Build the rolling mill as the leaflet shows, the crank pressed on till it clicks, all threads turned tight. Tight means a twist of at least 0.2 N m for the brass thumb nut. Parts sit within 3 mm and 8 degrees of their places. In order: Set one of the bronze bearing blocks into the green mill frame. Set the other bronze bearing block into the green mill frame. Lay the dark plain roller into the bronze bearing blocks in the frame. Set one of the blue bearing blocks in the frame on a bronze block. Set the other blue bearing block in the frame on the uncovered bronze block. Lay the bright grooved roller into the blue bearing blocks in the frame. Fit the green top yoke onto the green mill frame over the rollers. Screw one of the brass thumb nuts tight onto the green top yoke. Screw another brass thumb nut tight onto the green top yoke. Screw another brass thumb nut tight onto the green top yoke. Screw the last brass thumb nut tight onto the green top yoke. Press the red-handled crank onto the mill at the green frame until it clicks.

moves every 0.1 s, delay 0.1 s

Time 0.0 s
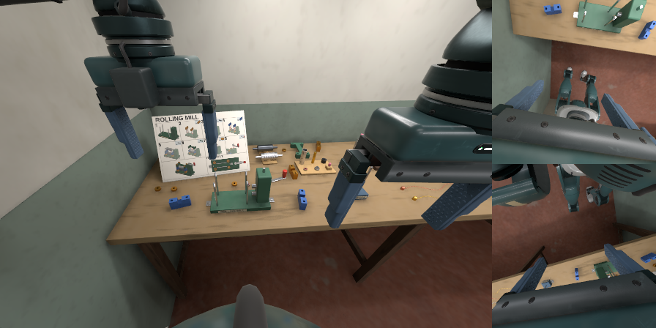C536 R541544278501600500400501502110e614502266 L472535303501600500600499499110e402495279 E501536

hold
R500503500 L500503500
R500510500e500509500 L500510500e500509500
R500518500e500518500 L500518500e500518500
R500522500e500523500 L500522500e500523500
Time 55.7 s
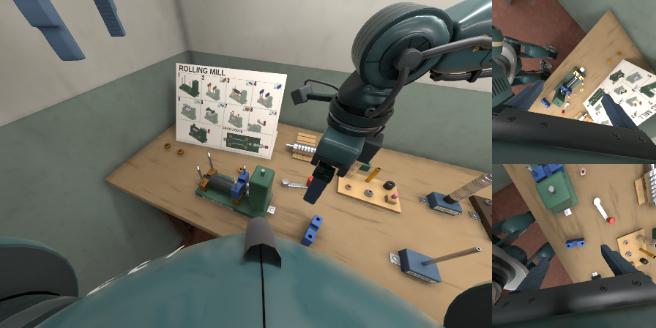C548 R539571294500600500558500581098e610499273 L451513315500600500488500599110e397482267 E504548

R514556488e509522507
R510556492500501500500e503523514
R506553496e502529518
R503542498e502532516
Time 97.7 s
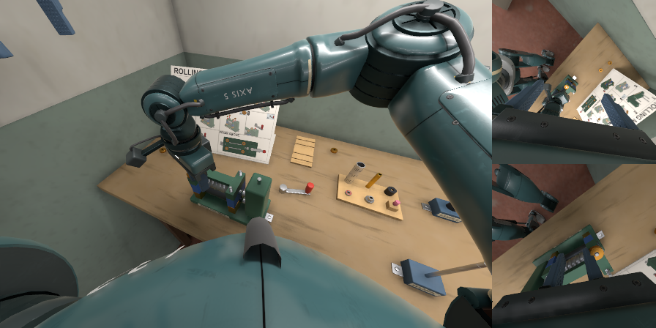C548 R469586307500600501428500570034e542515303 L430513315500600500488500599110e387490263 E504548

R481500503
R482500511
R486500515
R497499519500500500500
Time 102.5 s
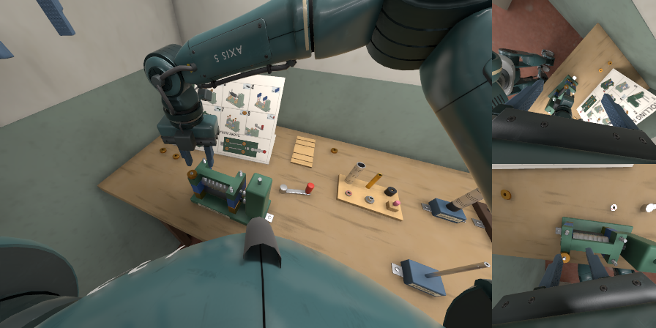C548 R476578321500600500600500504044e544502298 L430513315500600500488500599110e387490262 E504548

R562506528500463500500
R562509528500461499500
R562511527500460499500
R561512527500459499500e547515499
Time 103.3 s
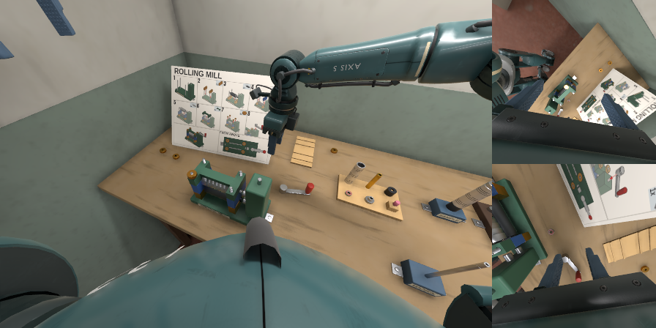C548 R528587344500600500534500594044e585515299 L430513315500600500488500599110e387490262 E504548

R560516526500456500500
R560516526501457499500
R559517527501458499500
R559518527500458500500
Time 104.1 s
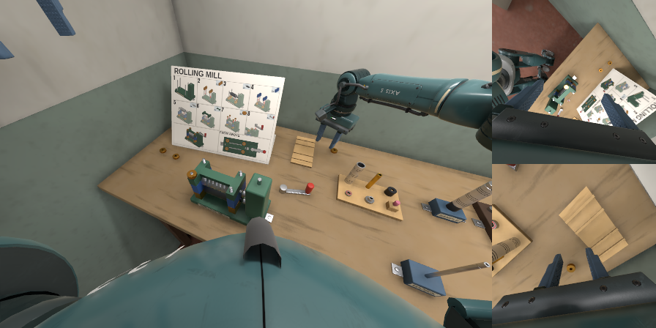C548 R578603367500600499426500567044e598534296 L430513315500600500488500599110e387490262 E504548

R538524517501477500500
R523520512501486500500
R510512506
R502504503500498499500
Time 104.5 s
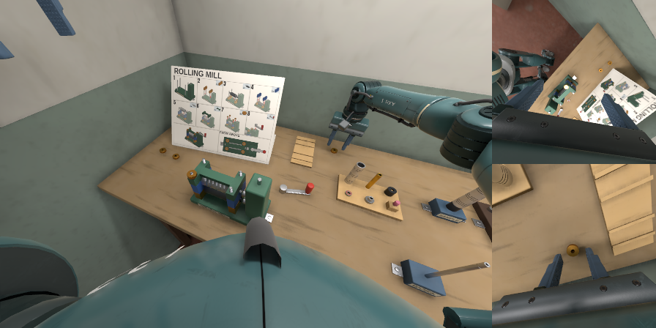C548 R590612372499600500412499548044e593541299 L430514315500600500488500599110e387490262 E504548

hold
hold
R499507499
R498514498
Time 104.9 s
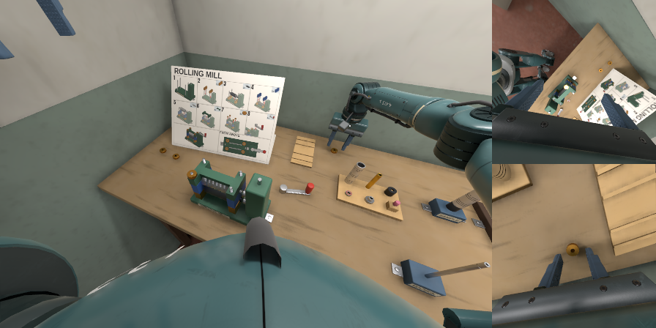C548 R590613372500600500412500548044e593542299 L430514315500600500488500599110e387490262 E504548

R499515497
R499511499
R500506499
R499502500
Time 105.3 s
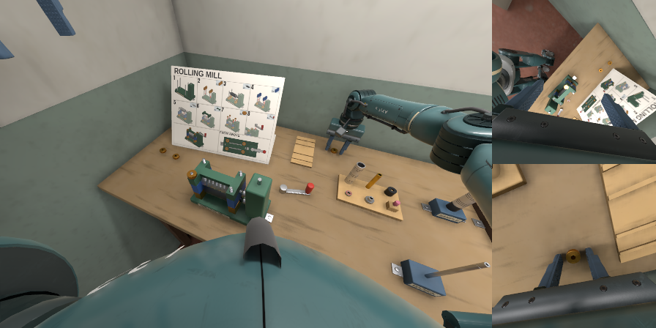C548 R589618371500600500412500548044e593544299 L430513315500600500488500599110e387490262 E504548

hold
R500500501501500500469
hold
hold
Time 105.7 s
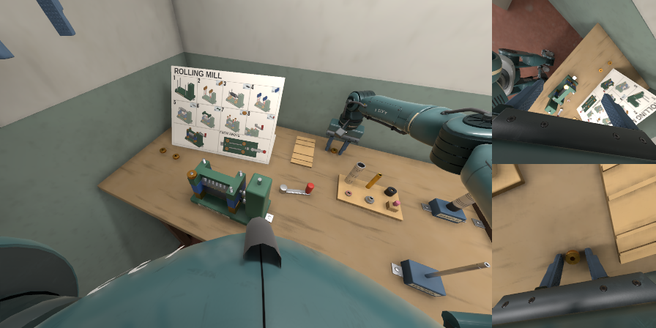C548 R589618371500600500412500548033e593544299 L430514315500600500488500599110e387490262 E504548

hold
hold
hold
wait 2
R499484499
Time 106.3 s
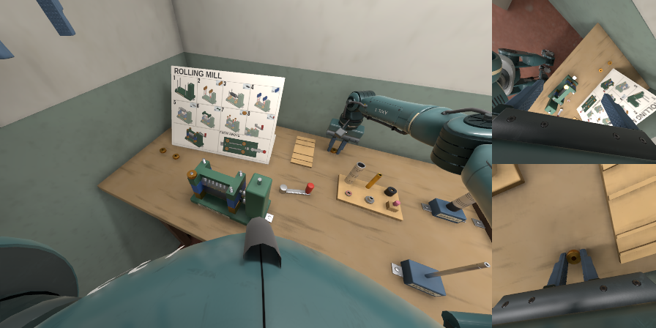C548 R589618371500600500412500548024e593544299 L430514315500600500488500599110e387490262 E504548

R497468498500499500500
R489452493500495500500e513468493
R479447486499491500500e515464490
R468448479499487500500e515464487
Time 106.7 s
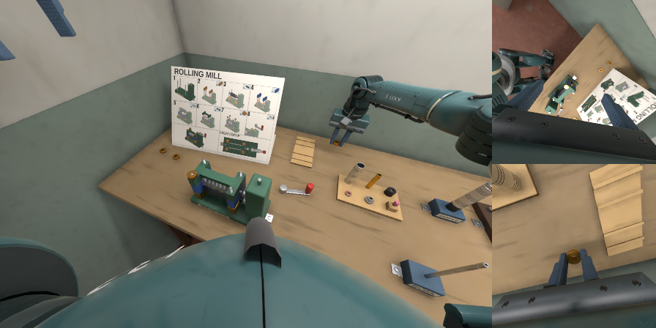C548 R585600369500600501409500542024e599533296 L430514315500600500488500599110e387490262 E504548

R459456474499484500500e513472486
R452462470500482501500e509476490
R448469467499481501500
R446475466499480500500
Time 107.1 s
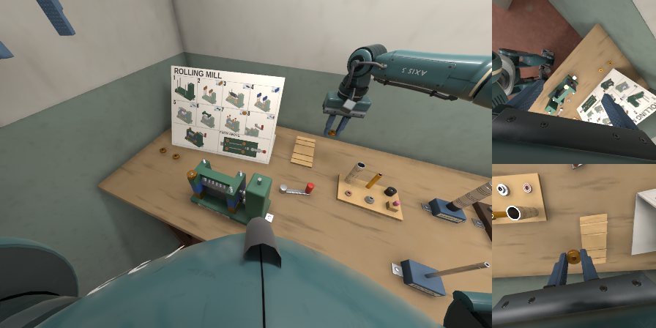C548 R566584356500600501402500518024e603522291 L430513315500600500488500599110e387490262 E504548

R444479466499480500500
R443483465500479501500
R442486464500479501500e486487505
R442489463499479500500e481487508
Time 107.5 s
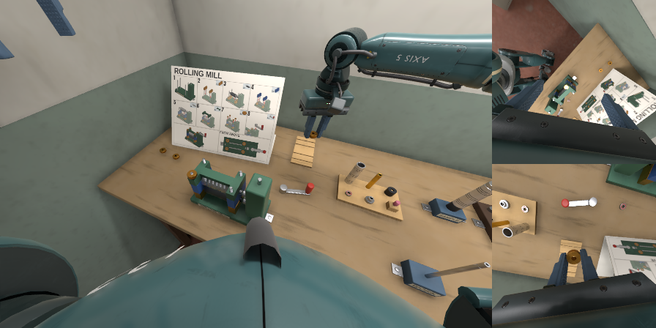C548 R543576341500600501401500488024e599516292 L430513315500600500488500599110e387490262 E504548

R442491464499479500500e476489511
R442494464499479501500e474492512
R442496464500480501500e468493513
R443498463500481500500e463494514
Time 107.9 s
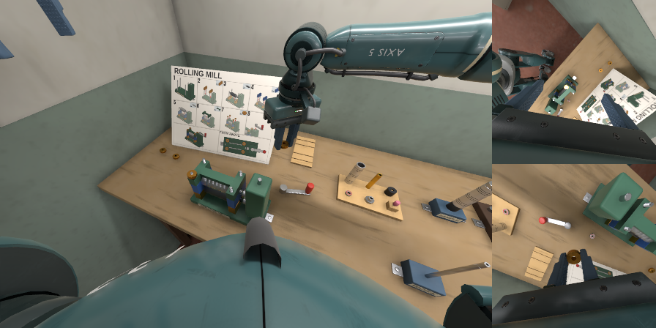C548 R518573326500600500409500459024e587512297 L430513315500600500488500599110e387490262 E504548

R442501463500481500500e459497514
R444506464500482501500e457498512
R448510467500484501500
R461513475500489500500
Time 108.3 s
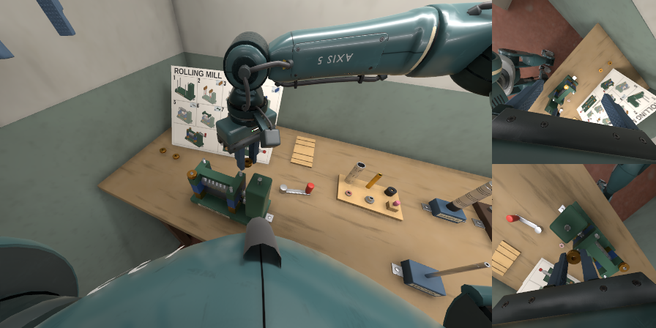C548 R495575311500600501423501436024e569511302 L430513315500600500488500599110e387490262 E504548

R475516484500494500500
R489511493499497501500
R497504498
hold
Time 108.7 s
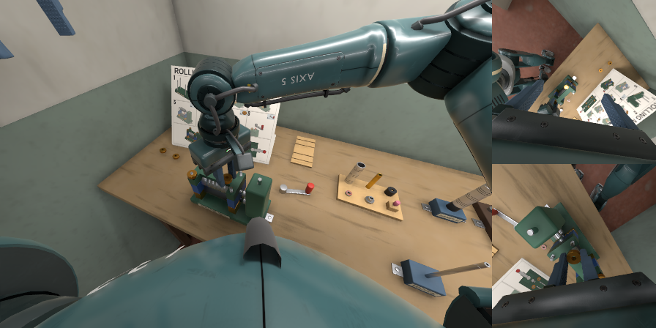C548 R489580306500600500427500432024e563513303 L430513315500600500488500599110e387490262 E504548

hold
R504504496
R508507492
R507508493
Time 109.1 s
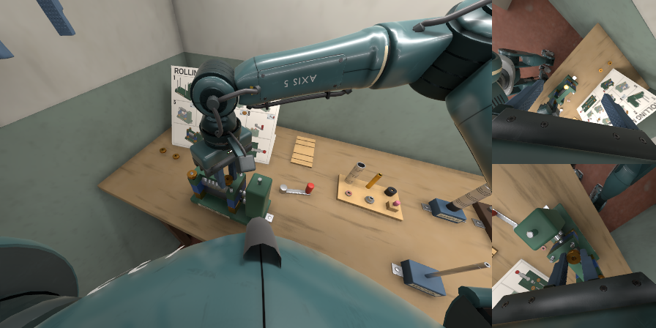C548 R490581305499600500427500432024e564513303 L430513315500600500488500599110e387490262 E504548

R503508497
R500508499
R500507500
hold
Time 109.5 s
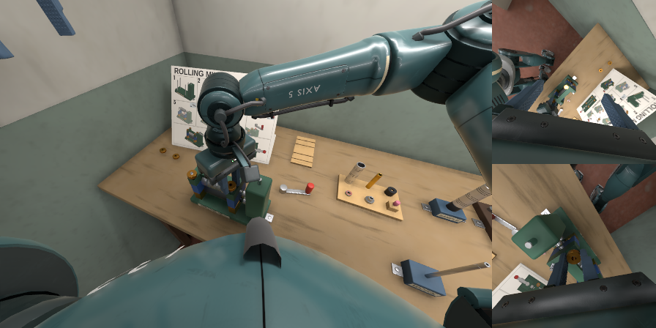C548 R491584304499600500427500432024e565515304 L430513315500600500488500599110e387490262 E504548

R500501500
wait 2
R500502500
R500505500
R500506500
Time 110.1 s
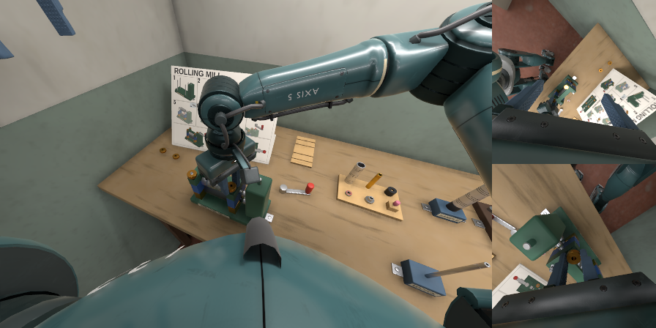C548 R491585304499600500427500432024e565515304 L430513315500600500488500599110e387490262 E504548

R500505500500504500500
R501503500500525500500
R501503500500547500500e497489497
R501503500500558500500
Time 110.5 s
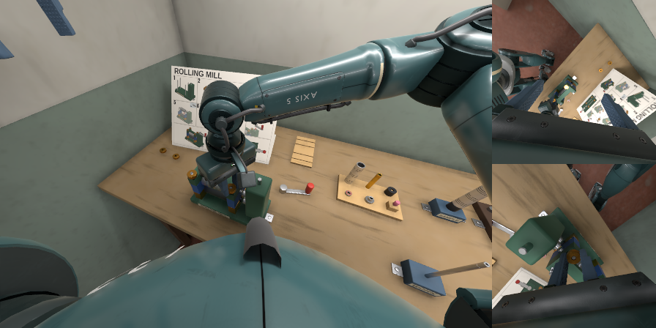C548 R491586304499600500413499451023e564514304 L430513315500600500488500599110e387490262 E504548

R501503500500561500500
R500503500500562500500e495488496
R500503500500557500512
R500502500500537500500
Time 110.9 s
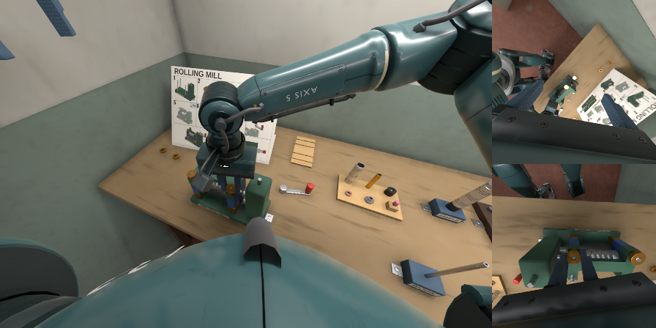C548 R491586304500600501406500535023e562509302 L430514315500600500488500599110e387490262 E504548

R499500500
R497498502
R495499502
R491500496
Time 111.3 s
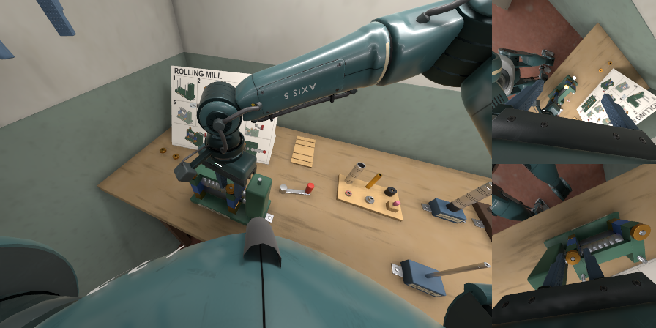C548 R490586304501600501416500554035e561508302 L430514315500600500488500599110e387490262 E504548

R488500491
R484499494500500501500
R480499501
R481499510
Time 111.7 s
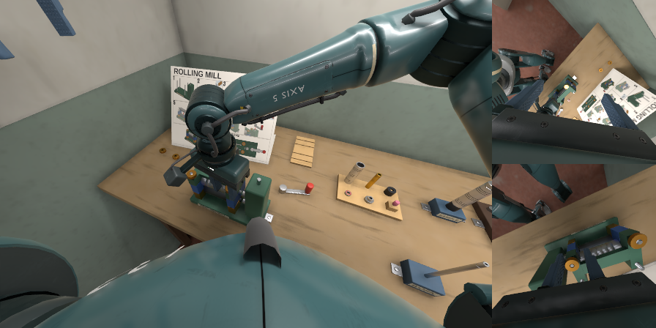C548 R486587301501600500416501554037e555509302 L430513315500600500488500599110e387490263 E504548

R487499518
R497500519e497501500
R507500520
R513500518
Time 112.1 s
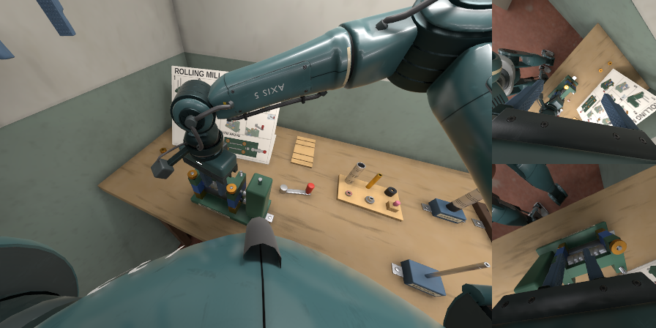C548 R482586307500600500416500555035e554510302 L430514315500600500488500599110e387490262 E504548

R514500516
R517500508
R519500500
R517500491
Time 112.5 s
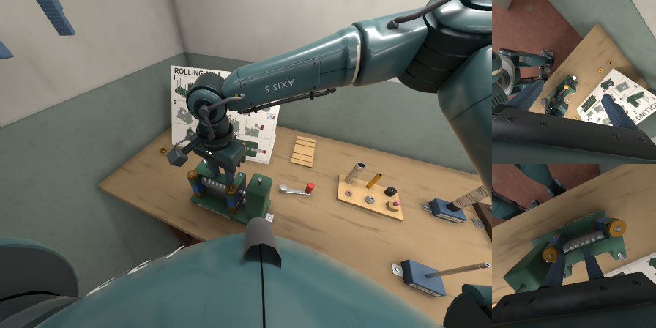C548 R487586312500600501416499555035e560510302 L430513315500600500488500599110e387490262 E504548

R512499487
R503500483
R494500481
R488500481
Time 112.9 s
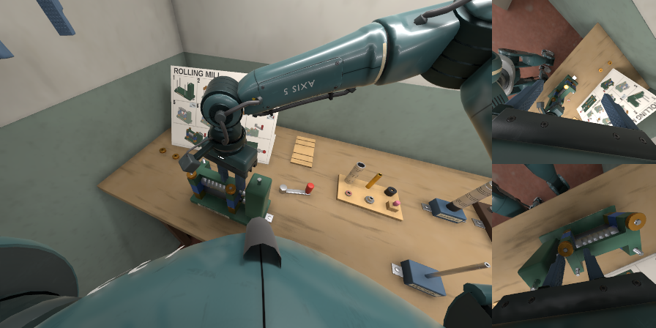C548 R491586307501600501416500554035e561508302 L430513315500600500488500599110e387490262 E504548

R485499485 L499500500
R483499493
R481499501
R481499511
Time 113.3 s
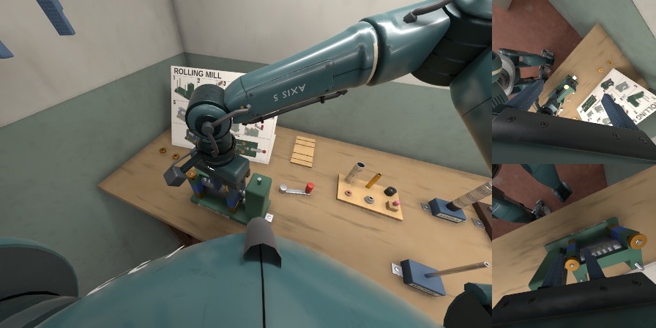C548 R486587301501600500416501554036e555508302 L430513315500600500488500599110e387490263 E504548

R485499518
R497500520
R506500520
R512500519
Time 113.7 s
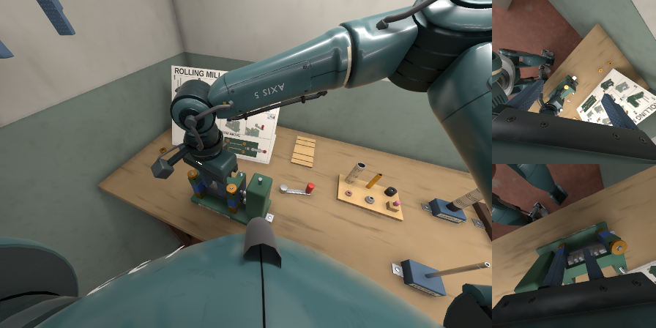C548 R482586307500600500416500555035e554510303 L430513315500600500488500599110e387490262 E504548

R514499515e511499500
R516499509e513497499
R519499502e516495498
R520500494
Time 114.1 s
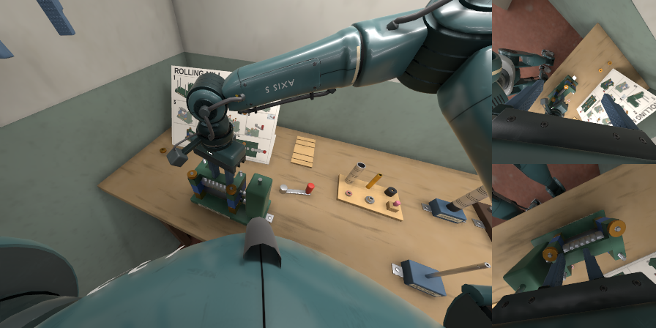C548 R487586312500600501416499555035e560510302 L430513315500600500488500599110e387490262 E504548

R517500489
R506500483
R497500479500500500478
R495500485
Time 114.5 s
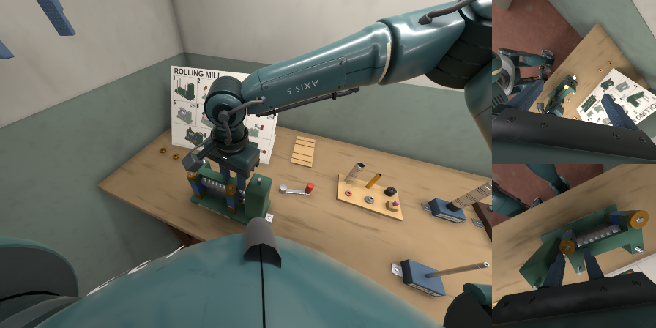C548 R492586306500600501416500554035e563508302 L430513315500600500488500599110e387490262 E504548

R498501494
hold
hold
hold
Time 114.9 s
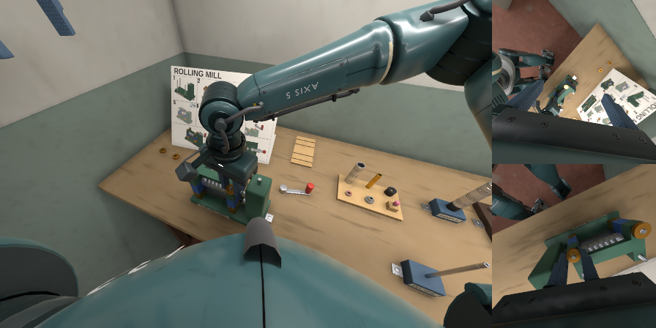C548 R491586304500600501416500554025e562507301 L430513315500600500488500599110e387490262 E504548

R499501499499524500500
R499501499499547501500e494488495
R498501499500558501500
R498501499500559501500
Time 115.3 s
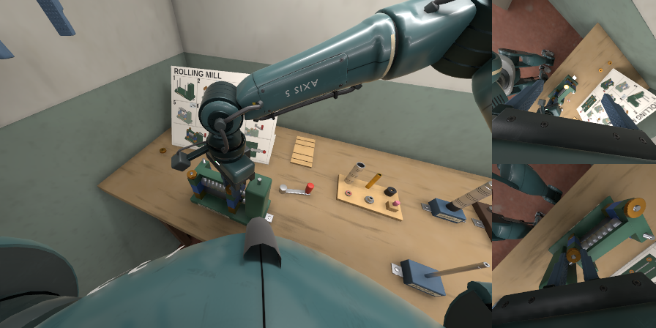C548 R492587304501600501456500590025e560503300 L430513315500600500488500599110e387490262 E504548

R497501500500559501500
R497501500500559501500e490484491
R497501501500559501500
R497501501500559501500
